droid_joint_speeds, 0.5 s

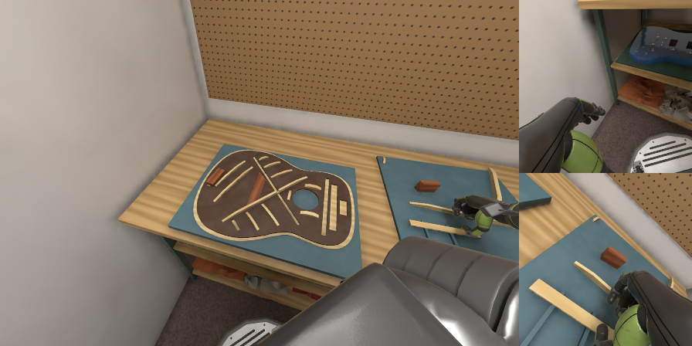R joints -43 28 85 97 62 -76 -20, 67 -697 921, 0 -1 -100, 76 -65 0, 18, tips 17 24 106, 17 70 108, 6 43 75, -10 40 66, -21 39 60. L joints -60 8 14 135 38 -47 1, 145 220 773, -8 -38 -92, -98 -13 14, 96, tips 15 12 123, 21 -106 124, 4 -106 125, -13 -107 122, -28 -104 102. Torso joints 461. Base. Head -29 46. Camera 89 -40 1433, 61 -33 -72, -48 -88 0

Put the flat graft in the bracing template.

[0.04, -0.07, -0.07, 0.06, -0.08, 0.05, 0.07, 0.81, 0.000, 0.000, 0.000, 0.000, 0.000, 0.000, 0.000, 0.000, 0.000, 0.000, 0.000, 0.000, 0.000, 0.000, 0.000, 0.00, 0.00, 0.00, 0.00, 0.00, 0.00, 0.00, 0.00, 0.000, 0.000, 0.000, 0.000, 0.000, 0.000, 0.000, 0.000, 0.000, 0.000, 0.000, 0.000, 0.000, 0.000, 0.000, 0.000, 0.000, 0.000, 0.000, 0.00, 0.00]
